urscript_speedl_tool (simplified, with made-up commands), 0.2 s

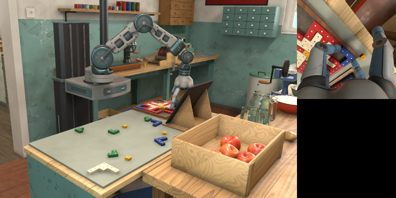R 204 461 1521, -1 100 0, 77 1 -63, 51, tips 0 -35 157, 102 0 154, 0 35 157, -101 0 154. Base. Camera 507, 1 28 96, 100 -3 0

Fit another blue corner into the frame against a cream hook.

speedl(in_tool([0.000, 0.000, 0.000, 0.00, 0.00, 0.00]), a=5)
rq_move(198)
set_thumb([0.000, -0.011, 0.005])
set_index([0.007, 0.000, -0.004])
set_middle([0.000, 0.016, 0.005])
set_ring([-0.002, 0.000, -0.001])
set_base([0.000, 0.000, 0.00])
